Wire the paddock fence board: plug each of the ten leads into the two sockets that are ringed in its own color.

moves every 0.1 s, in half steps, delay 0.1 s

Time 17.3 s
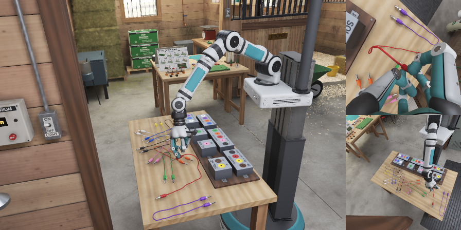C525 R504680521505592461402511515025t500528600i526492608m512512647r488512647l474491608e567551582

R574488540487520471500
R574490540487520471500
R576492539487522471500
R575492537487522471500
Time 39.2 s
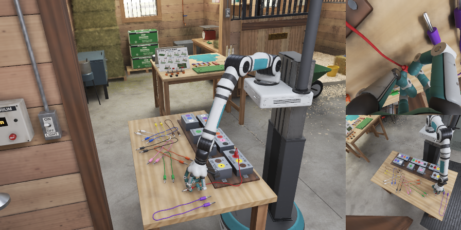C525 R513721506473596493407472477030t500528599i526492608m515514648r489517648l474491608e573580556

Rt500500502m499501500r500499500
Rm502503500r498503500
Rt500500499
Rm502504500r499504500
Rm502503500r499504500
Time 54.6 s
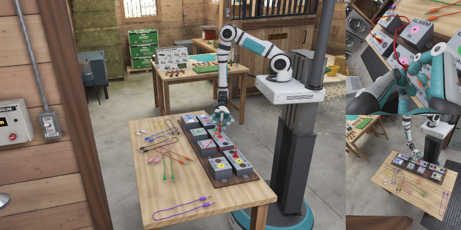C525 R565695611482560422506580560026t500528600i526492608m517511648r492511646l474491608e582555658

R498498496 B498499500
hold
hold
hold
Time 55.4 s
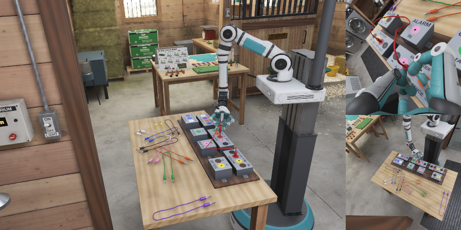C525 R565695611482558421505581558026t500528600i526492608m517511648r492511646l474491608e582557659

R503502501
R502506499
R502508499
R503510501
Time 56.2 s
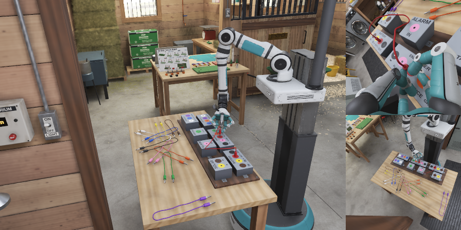C525 R565698611481556420505582557026t500528600i526492608m517511648r492511646l474491608e581561660

Rt500500499m503505500r497505500
hold
Rm503505500r497505500
Rm503505500r496504500
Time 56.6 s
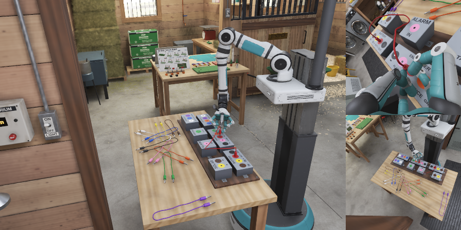C525 R565698611481557420505582557032t500528599i526492608m519515648r489515646l474491608e581561660

Rt500500501m501506500r496504500
Rm499507499r496504500
Rm499508499r497505500
Rm500507499r496506500
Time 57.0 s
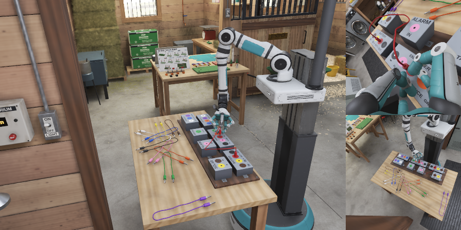C525 R565698611481557420505582557038t500528600i526492608m520521647r486519646l474491608e581561660

Rr496506500
Rt500500499m501503500r495507501
hold
hold
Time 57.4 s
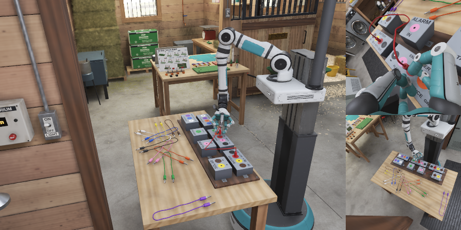C525 R565698611481557420505582557048t500528600i526492608m520527647r481527646l474491608e581561660

R502486499512496502500
R502474499524490500500
R501474497530488500500
R501480497532488499500
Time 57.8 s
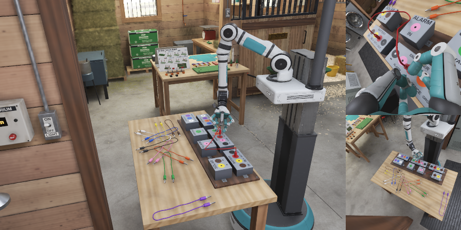C525 R566695611485565426502575566049t500528599i526492608m520527647r480528647l474491608e583554656

R501484497532486499500
R499484498532486499500
R501486497532486499500
R501486497532486499500
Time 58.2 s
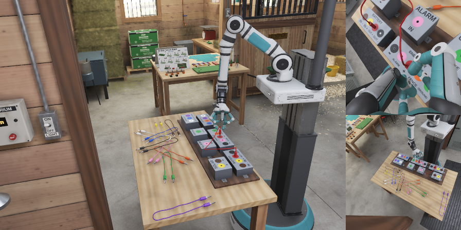C525 R565692611492582443495557582049t500528599i526492608m520527647r480528647l474491608e588542645

R501484497534486498500
R499484498534486498500
R497486499533486501500
R497488499530488500500
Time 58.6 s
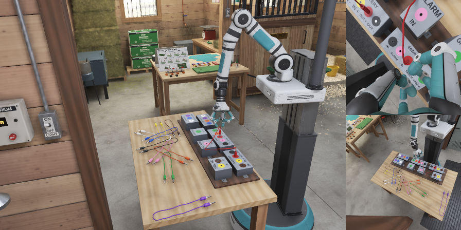C525 R565689611498595468484531594049t500528599i526492608m520527647r480528647l474491608e596532631

R499488498528488499500
R498488501526490500500
R498490501522492501500
R500492500520492500500
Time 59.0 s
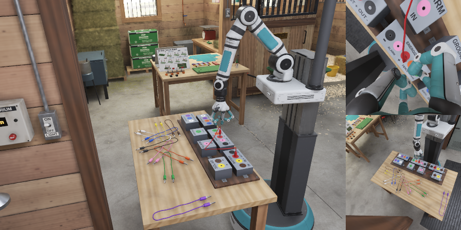C525 R564687611499599485478515596049t500528599i526492608m520527647r480528647l474491608e599530625

R500494500522492499500
R498494501522492499500
hold
R502498504504498500500
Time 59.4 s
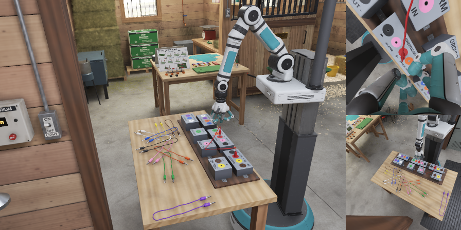C525 R564686611500600499472501596049t500528600i526492608m520527647r480528647l474491608e600529619

R502498504
hold
Rt500496512m498497500r502497500
Rt500483531
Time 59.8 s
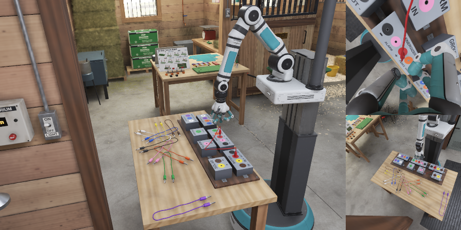C525 R564686611500600500471500596048t500528602i526492608m520527647r480528647l474491608e601529618

Rt500477534r502497500
Rt500484516m499499500
Rt500485507
Rt500485505
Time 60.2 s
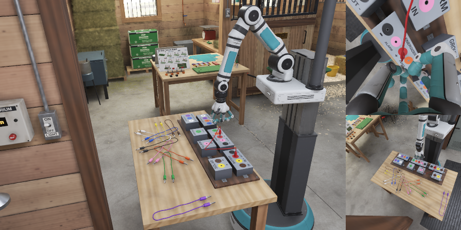C525 R564686611500600500471500596031t500508631i526492608m518525647r482525647l474491608e601529618

Rt500482508
Rt500480509
Rt500479508
Rt500484506
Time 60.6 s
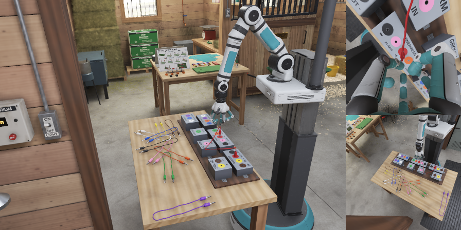C525 R564686611500600500471500596034t500487640i526492608m518525647r482525647l474491608e601529618

Rt500492501
Rt500498499
Rt500498500
Rt500494504
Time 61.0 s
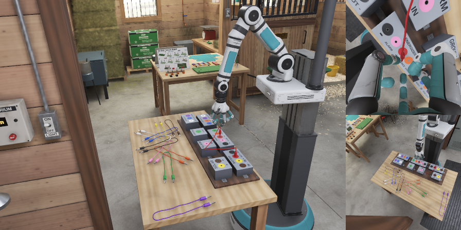C525 R564686611500600500471500596042t500475642i526492608m518525647r482525647l474491608e601529618

hold
R503498503
hold
R502498504
hold
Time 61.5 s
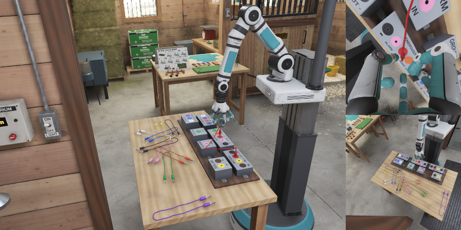C525 R564686611500600500471500596046t500470647i526492608m518525647r482525647l474491608e601529619

hold
hold
R503522503
R504544505
R502544504
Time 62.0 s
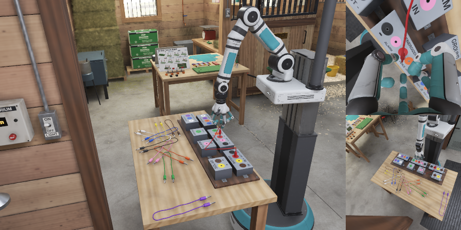C525 R564691611500600500471500596046t500470647i526492608m518525647r482525647l474491608e597532618

R502530504
R503514503498500501500
hold
hold
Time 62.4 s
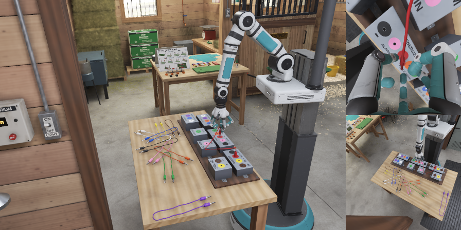C525 R564696611500600500471500596046t500470647i526492608m518525647r482525647l474491608e594535617

hold
Rt500510500m494492500r506492500
Rt500512502m495493501r505493501
Rt500512502m495493501r505493501
Rt500513499m495493500r505493500
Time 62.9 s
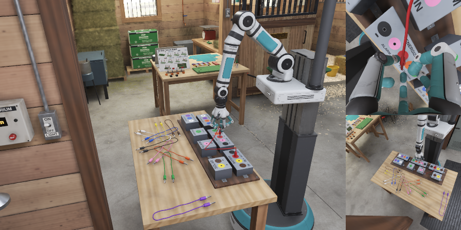C525 R564695611500600500471500596034t500477647i526492608m515520647r485521647l474491608e594535618

Rt500510498m495493500r505493500
Rm494492499r505493499
Rt500504499m493491498r506491498
Rt500504499m493490496r507490496
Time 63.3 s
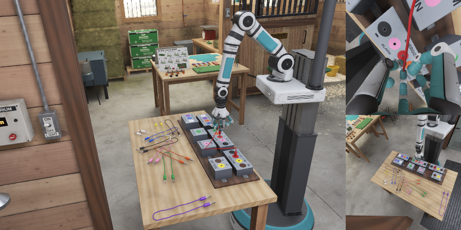C525 R564695611500600500471500596012t500489647i526492608m509512648r491512648l474491608e594535618

Rt500505499
Rt500504498m496495497
Rm494493495r504496498
Rt500504497m491489492r507494496
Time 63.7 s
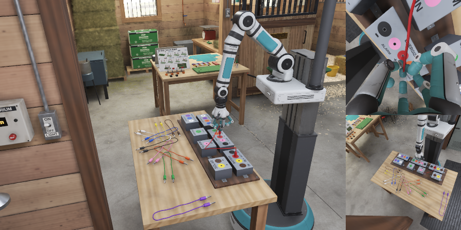C525 R564695611500600500471500596003t500490647i526492608m506508647r495506646l474491608e594535618

Rt500504496m488487489r509493494
R501504502m488487488r511492492
R501508502t500506495m487487488r512492491
R503512501t500508495m486488488r514493490
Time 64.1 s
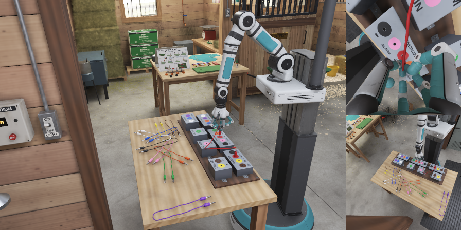C525 R564696611500600500471500596001t500488647i526492608m505505645r495503645l474491608e593536617

R503518501t500503500m497499499r502501499
R501522502t500506500
R501522502t500508500m497499498r503501499
R503526503t500509499m495496497r506500498
